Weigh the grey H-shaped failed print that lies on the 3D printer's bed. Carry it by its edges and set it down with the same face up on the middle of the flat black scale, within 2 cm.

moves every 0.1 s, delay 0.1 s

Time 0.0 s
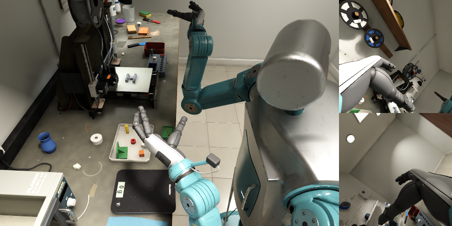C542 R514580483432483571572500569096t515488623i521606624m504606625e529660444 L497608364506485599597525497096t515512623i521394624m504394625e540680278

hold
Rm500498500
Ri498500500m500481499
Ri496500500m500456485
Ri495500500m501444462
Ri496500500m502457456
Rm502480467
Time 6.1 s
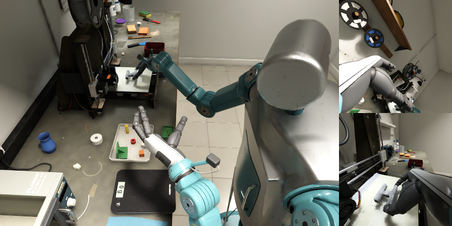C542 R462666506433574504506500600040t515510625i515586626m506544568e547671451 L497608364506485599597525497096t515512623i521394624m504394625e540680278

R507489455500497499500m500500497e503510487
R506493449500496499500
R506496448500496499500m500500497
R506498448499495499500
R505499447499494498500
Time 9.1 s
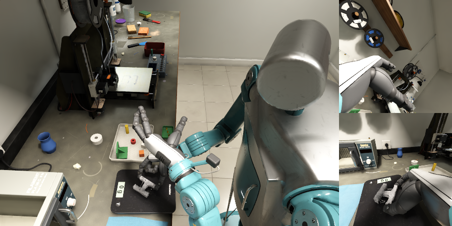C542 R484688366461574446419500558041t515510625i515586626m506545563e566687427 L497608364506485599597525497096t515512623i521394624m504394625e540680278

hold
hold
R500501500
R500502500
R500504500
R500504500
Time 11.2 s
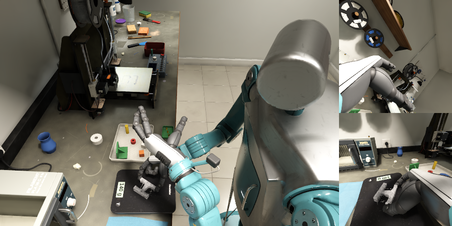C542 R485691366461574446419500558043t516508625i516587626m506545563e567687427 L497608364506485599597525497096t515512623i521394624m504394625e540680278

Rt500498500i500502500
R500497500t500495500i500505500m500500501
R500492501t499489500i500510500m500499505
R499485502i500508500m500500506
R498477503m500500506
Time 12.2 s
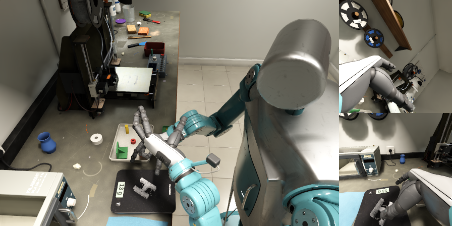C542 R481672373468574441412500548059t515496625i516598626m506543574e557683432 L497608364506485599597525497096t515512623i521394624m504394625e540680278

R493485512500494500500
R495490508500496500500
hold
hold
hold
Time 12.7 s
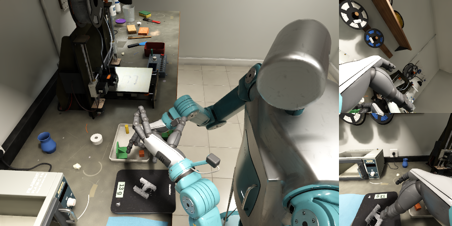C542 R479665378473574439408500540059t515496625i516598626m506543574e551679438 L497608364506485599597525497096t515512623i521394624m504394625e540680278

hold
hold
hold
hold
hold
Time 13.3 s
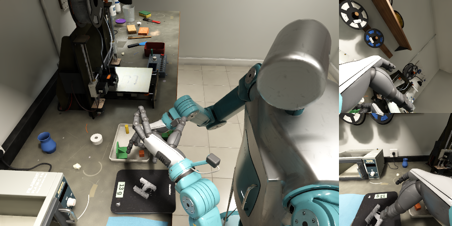C542 R479666377473574439408500540059t515496625i516598626m506543574e551679438 L497608364506485599597525497096t515512623i521394624m504394625e540680278

done
